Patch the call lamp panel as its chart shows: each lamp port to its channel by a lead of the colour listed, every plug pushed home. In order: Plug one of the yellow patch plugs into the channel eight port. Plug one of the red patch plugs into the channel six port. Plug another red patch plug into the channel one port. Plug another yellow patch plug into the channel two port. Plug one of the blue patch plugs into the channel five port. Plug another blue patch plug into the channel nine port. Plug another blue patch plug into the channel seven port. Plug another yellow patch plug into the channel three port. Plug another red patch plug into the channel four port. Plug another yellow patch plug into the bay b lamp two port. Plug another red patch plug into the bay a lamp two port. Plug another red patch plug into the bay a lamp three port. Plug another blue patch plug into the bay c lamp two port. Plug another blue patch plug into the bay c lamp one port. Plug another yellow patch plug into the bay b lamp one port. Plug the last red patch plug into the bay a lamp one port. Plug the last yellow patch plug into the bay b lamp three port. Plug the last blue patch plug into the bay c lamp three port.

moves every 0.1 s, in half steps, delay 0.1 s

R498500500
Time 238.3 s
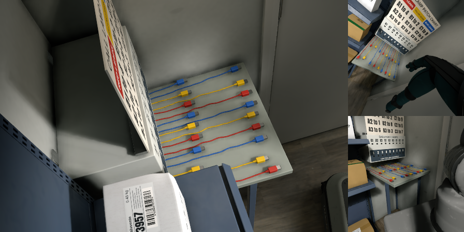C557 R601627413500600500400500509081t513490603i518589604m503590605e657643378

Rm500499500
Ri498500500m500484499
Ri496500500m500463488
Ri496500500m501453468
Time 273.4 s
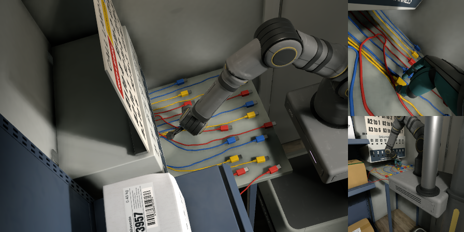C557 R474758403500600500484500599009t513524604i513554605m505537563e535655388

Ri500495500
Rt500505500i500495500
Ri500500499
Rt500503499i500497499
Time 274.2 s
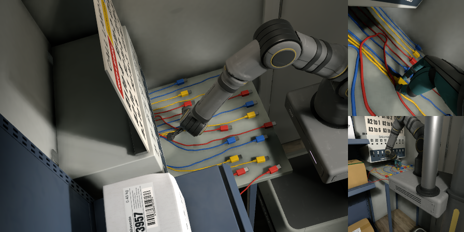C557 R474759402500600500484500599005t513525605i513549606m505537561e534655388

Rt501516495m500500497
R504500502
R510496503m500500497
R529492508
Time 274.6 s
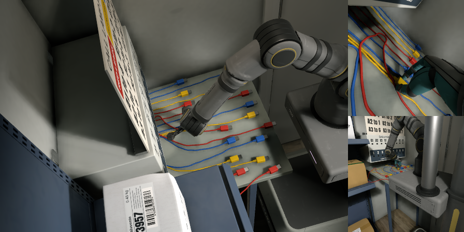C557 R474758402500600500484500599005t513525605i514548605m505537558e534655388

R553488513
R579488519500498500500i502486495m500500498e543454511
R600490524500496500500
R610496527500494500500
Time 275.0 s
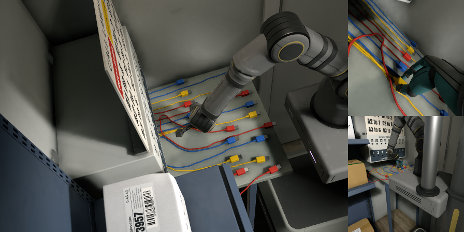C557 R482757404500600500483500599005t512525605i515549606m506537555e538651388

R606502523500494498500m500501498
R590508520t502513496i501488495m500500499
R565512514500498498500t502506498i500496497m500500503
R541512509t501498500i498506499m500499507
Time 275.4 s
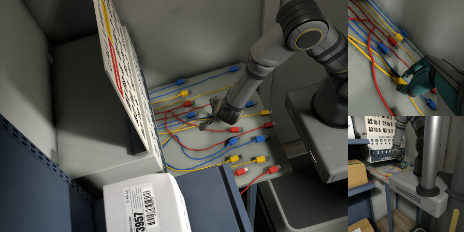C557 R498757408500600500480500598005t512526604i515549606m506537553e546644389

R522508507t500495500i498509500m500500508
Rt500495500i498509500
R502502502i499505500m500500502
Rm500500501
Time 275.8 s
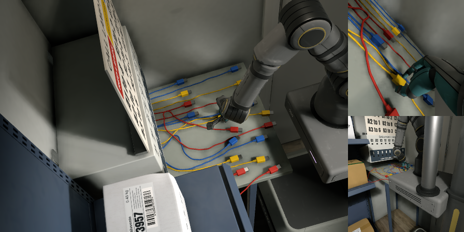C557 R502759409500600500480500598013t512521604i513558605m506537562e547643389

hold
Ri500499500
hold
hold
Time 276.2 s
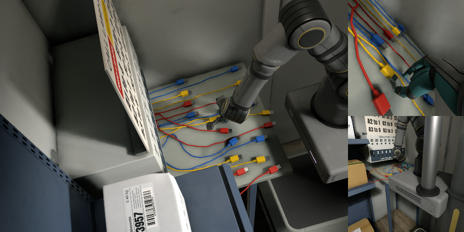C557 R502759409500600500480500598014t513520604i513558605m506537562e547643389

hold
R500494500
R498486500
R488474503
R474464506500498500500
R450458509
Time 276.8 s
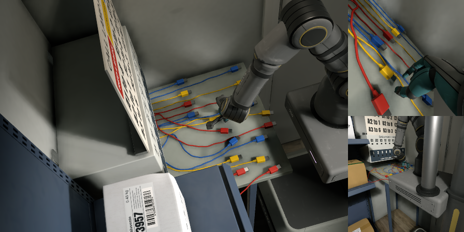C557 R502757409500600500480500598014t513520604i513558605m506537562e549643389

R431458513500498500500
R409466516500498500500
R397476517
R397488517500496500500
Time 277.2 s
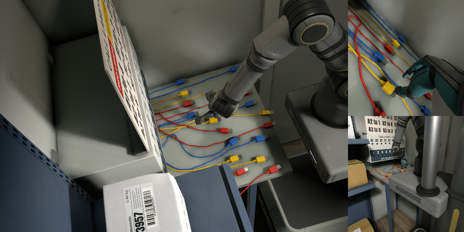C557 R492751410500600500479500598014t513520604i513558605m506537562e549642391

R405496514
R427502513
R449504509
R470502506
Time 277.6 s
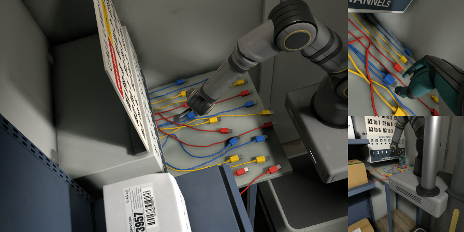C557 R477750413501600500477500597014t513520604i513558605m506537562e541648392

hold
hold
hold
hold
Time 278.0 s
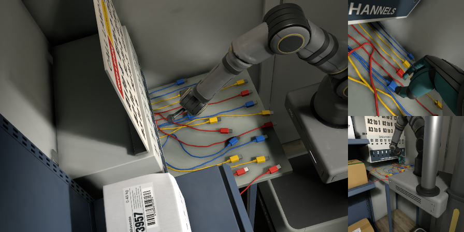C557 R474750413500600500477500597014t513520604i513558605m506537562e539649392

R500510500
R500520500
R502536500
R502542500t500502500i500498500e480522501
R502542500t500505500i500496500
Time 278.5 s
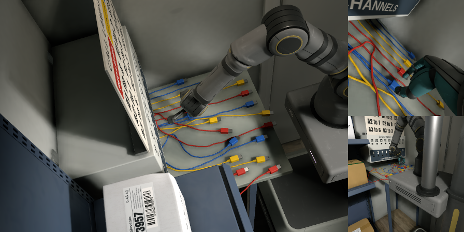C557 R474752413500600500477500597014t513520604i513558605m506537562e538651392

R500534500
R500522500t500504500i500496500
Rt500504500i500496500
Rt500504500i500496500
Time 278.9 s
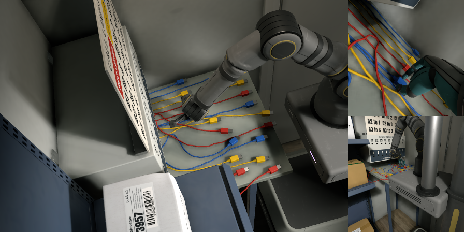C557 R474758413500600500477500597008t513525604i513554605m506537562e536654392

Rt500502500
Rt500505499i501495499
Rt501510497i502489497m500500497
Rt501515495i502486495
Ri502486495
Rm500500497
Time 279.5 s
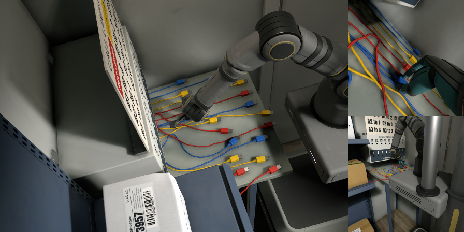C557 R474759413500600500477500597004t513527604i513551605m506537560e535654392

R508496501
R520490505m500500497
R549486513
R575486519m500500497
